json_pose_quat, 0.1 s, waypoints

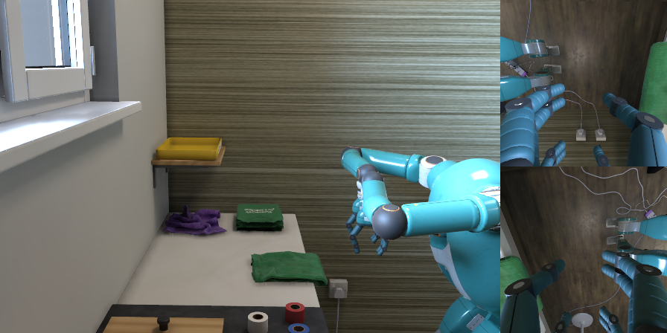R 361 -110 86, 0 0 -100, -100 6 0, 54, tips 0 -36 145, 12 35 147, -12 35 147. L 372 9 86, 0 0 -100, 100 -7 0, 56, tips 0 37 145, 12 -36 147, -12 -36 147. Base. Camera 778 1555 702, 0 -98 -21, -100 0 1
{"right": {"position": [0.361, -0.110, 0.086], "rotation": [0.001, -0.685, 0.729, 0.002], "gripper": 0.054, "thumb": [0.000, -0.036, 0.145], "index": [0.012, 0.035, 0.147], "middle": [-0.012, 0.035, 0.147]}, "left": {"position": [0.372, 0.009, 0.086], "rotation": [0.001, -0.731, -0.682, 0.001], "gripper": 0.056, "thumb": [0.000, 0.037, 0.145], "index": [0.012, -0.036, 0.147], "middle": [-0.012, -0.036, 0.147]}, "base": [0.000, 0.000, 0.000]}

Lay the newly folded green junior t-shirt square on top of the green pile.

{"right": {"position": [0.364, -0.106, 0.086], "rotation": [0.013, -0.684, 0.729, -0.009], "gripper": 0.055}, "left": {"position": [0.374, 0.012, 0.085], "rotation": [-0.010, -0.731, -0.682, -0.010], "gripper": 0.055, "thumb": [0.000, 0.037, 0.146]}}
